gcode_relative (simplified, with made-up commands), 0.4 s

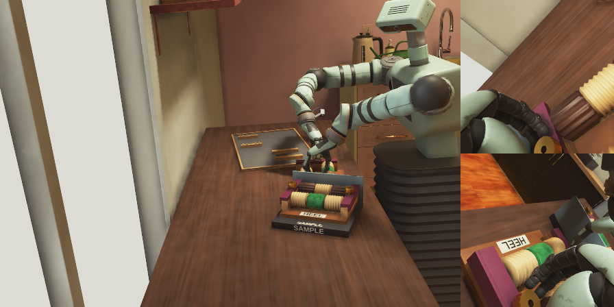R 432 124 69, 0 1 -100, -25 97 1, 29, tips 13 18 104, 20 60 105, 6 60 105. L 446 289 70, 0 -1 -100, -100 -8 0, 31, tips 13 -18 104, 20 -60 106, 5 -61 105. Base. Camera 610 1730 625, 7 -95 -31, -100 -5 -8

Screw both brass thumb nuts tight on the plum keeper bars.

T1 G91 G1 X0.1 Y0.0 Z-1.5 A-0.7 B0.2 C30.4 S32.0
T1 M100 (thumb) 0.2 -1.3 0.0
T1 M100 (index) 0.0 2.7 0.0
T1 M100 (middle) 0.0 0.9 0.0
T2 G91 G1 X-1.0 Y1.2 Z-1.6 A-0.1 B0.7 C-39.9 S36.3
T2 M100 (thumb) -0.7 3.1 0.0
T2 M100 (index) 0.0 -2.9 0.0
T2 M100 (middle) 0.6 -3.3 0.1
